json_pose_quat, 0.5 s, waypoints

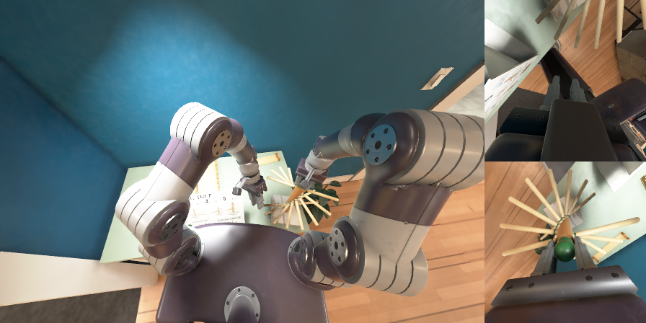R 329 -216 345, 0 1 -100, 37 93 1, 35. L 252 -39 293, -42 -25 -87, -55 -69 47, 24. Base. Camera 13 4 930, 57 4 -82, 8 -100 0
{"right": {"position": [0.329, -0.216, 0.345], "rotation": [0.002, -0.186, -0.983, -0.003], "gripper": 0.035}, "left": {"position": [0.252, -0.039, 0.293], "rotation": [0.199, 0.906, -0.337, -0.161], "gripper": 0.024}, "base": [0.000, 0.000, 0.000]}

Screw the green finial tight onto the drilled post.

{"right": {"rotation": [0.003, -0.668, -0.744, -0.001], "gripper": 0.033}}
